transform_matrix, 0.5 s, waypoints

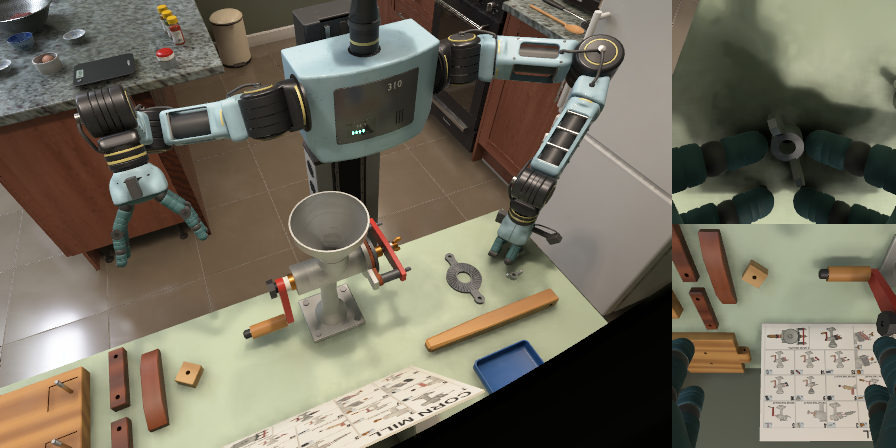R 300 -489 292, 50 0 -87, 0 100 0, 112, tips 19 -66 131, 19 66 131, -19 66 131, -19 -66 131. L 399 219 -9, 0 0 -100, 49 -87 0, 19, tips 19 19 107, 19 -16 105, -19 -13 105, -19 13 105. Base. Camera 828 -358 832, -62 21 -76, 38 92 -5
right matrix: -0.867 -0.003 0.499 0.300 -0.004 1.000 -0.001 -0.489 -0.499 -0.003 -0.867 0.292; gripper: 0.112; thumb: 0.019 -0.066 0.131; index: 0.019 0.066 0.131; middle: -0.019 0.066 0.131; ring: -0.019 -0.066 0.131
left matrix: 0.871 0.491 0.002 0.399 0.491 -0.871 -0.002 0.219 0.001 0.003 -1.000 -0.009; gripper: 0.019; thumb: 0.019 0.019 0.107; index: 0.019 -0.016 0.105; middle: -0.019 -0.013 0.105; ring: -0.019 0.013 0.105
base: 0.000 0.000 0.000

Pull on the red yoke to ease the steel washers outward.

right matrix: -0.867 -0.002 0.499 0.300 -0.004 1.000 -0.001 -0.489 -0.499 -0.003 -0.867 0.292
left matrix: 0.879 0.476 -0.001 0.399 0.476 -0.879 -0.037 0.214 -0.018 0.032 -0.999 0.035; gripper: 0.029; thumb: 0.019 0.024 0.110; index: 0.019 -0.024 0.110; middle: -0.019 -0.024 0.110; ring: -0.019 0.024 0.110
